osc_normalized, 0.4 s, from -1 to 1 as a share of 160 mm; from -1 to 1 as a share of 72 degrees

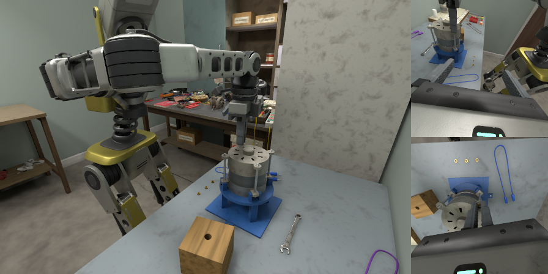R 448 -11 188, 0 0 -100, -1 100 0, 9. L 374 194 198, -18 -92 -35, -98 19 0, 110. Base. Camera 592 -540 426, -41 83 -39, 90 43 -2

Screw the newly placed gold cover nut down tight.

[-0.003, -0.004, 0.000, -0.001, 0.001, -0.695, 1.00, 0.000, 0.000, 0.000, 0.000, 0.000, 0.000, -1.00, 0.000, 0.000, 0.000]
